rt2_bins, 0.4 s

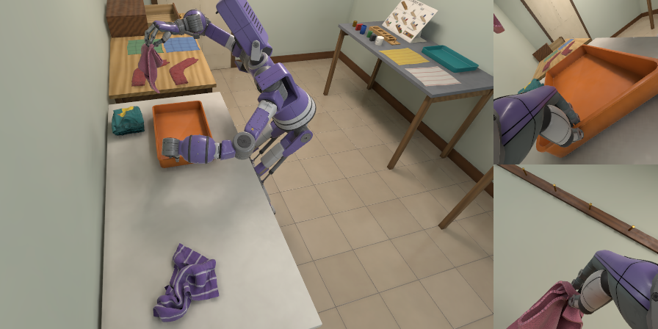R 580 -55 472, 72 19 -67, 64 18 74, 4, tips 13 37 124, 21 56 127, 2 57 127, -14 50 123. L 554 237 52, 0 -10 -100, 3 100 -10, 0, tips 16 -41 124, 21 -55 125, 5 -56 125, -13 -57 121. Base. Camera 569 1266 1034, -23 -66 -71, -96 28 5

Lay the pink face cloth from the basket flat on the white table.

0 128 128 128 128 128 128 255 128 128 128 128 128 128 128 128 128 128 128 128 121 111 128 128 128 128 255 128 128 128 128 128 128 128 128 128 128 128 128 128 128 128
